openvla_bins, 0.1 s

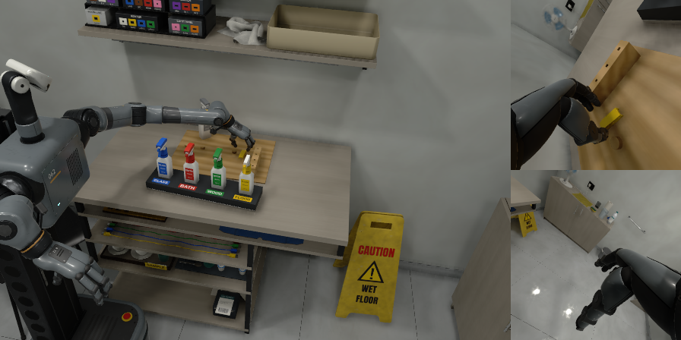R -400 263 1016, -4 79 61, 99 13 -11, 96, tips 17 -13 122, 29 106 123, 6 107 125, -18 107 121. L -63 -111 2059, 4 60 80, -97 -19 18, 46, tips 17 -16 123, 26 -78 125, 6 -78 125, -13 -41 67. Base. Camera 2051, 4 -79 -61

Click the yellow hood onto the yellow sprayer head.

128 128 128 128 128 128 255 128 128 128 128 128 128 128 128 128 128 128 128 128 129 130 128 128 128 121 128 128 128 128 128 128 128 128 128 128 128 128 128 128 128
